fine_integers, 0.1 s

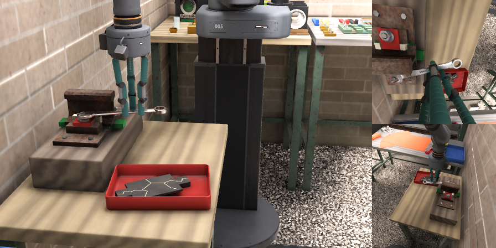R 566 -201 144, 0 0 -100, -73 69 0, 28. Base. Camera 1583 81 521, -92 -14 -37, -14 99 -1
56642,-20087,14430,12394,-28842,-55,2831,0,0,0

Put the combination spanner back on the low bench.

56936,-20019,14531,12254,-28908,-3,0,0,-2,0
